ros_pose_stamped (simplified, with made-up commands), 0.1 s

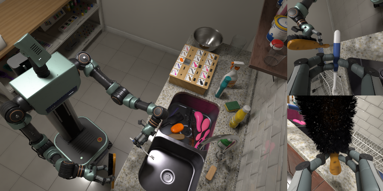R 646 -123 1041, 78 55 -31, 62 -61 48, 21, tips 0 -21 145, 12 19 145, -12 15 146. L 651 87 1063, -2 -82 -57, 12 56 -82, 7, tips 0 15 130, 12 -10 131, -12 -9 130. Base. Camera 894 -225 2193, -32 45 -84, 77 63 4
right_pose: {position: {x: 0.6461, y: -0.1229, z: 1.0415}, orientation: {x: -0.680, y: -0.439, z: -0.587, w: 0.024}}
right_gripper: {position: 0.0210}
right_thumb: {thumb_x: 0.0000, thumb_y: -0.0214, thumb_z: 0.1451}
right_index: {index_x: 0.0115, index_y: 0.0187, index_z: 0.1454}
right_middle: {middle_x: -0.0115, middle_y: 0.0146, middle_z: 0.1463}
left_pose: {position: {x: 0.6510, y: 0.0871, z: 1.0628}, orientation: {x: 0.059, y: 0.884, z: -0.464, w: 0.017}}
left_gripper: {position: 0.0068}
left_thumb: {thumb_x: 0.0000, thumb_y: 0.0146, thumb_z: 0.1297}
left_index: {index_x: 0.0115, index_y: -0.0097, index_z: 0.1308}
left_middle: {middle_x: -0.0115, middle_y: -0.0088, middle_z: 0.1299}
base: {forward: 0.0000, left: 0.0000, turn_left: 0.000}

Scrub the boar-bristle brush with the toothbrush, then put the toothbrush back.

right_pose: {position: {x: 0.6470, y: -0.1224, z: 1.0413}, orientation: {x: -0.680, y: -0.439, z: -0.587, w: 0.024}}
right_gripper: {position: 0.0065}
right_thumb: {thumb_x: 0.0000, thumb_y: 0.0081, thumb_z: 0.1310}
right_index: {index_x: 0.0115, index_y: -0.0027, index_z: 0.1366}
right_middle: {middle_x: -0.0115, middle_y: -0.0097, middle_z: 0.1350}
left_pose: {position: {x: 0.6520, y: 0.0874, z: 1.0625}, orientation: {x: 0.059, y: 0.884, z: -0.464, w: 0.017}}
left_gripper: {position: 0.0000}
left_thumb: {thumb_x: 0.0000, thumb_y: 0.0003, thumb_z: 0.1198}
left_index: {index_x: 0.0115, index_y: 0.0003, index_z: 0.1258}
left_middle: {middle_x: -0.0115, middle_y: 0.0032, middle_z: 0.1219}
base: {forward: -0.0178, left: 0.0014, turn_left: -0.027}
